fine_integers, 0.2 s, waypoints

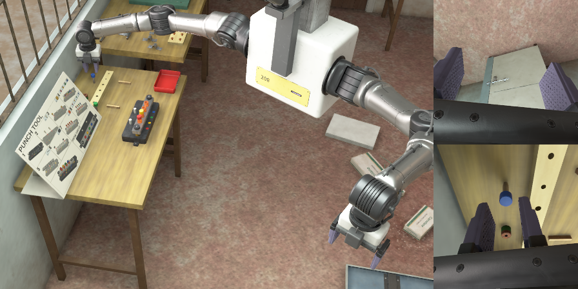R 206 -848 80, 0 1 -100, -63 78 1, 32. L 577 511 437, 0 0 -100, 0 100 0, 94. Base. Camera 1327 685 1428, -57 -44 -70, -62 78 2
20621,-84822,7990,10516,-29587,-118,3200,57732,51092,43651,-7,31413,-2,9400,0,0,0

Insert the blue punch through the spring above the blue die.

20648,-84792,7609,10504,-29579,3,3200,57714,51101,43613,-8,31414,-6,9400,-8,0,2
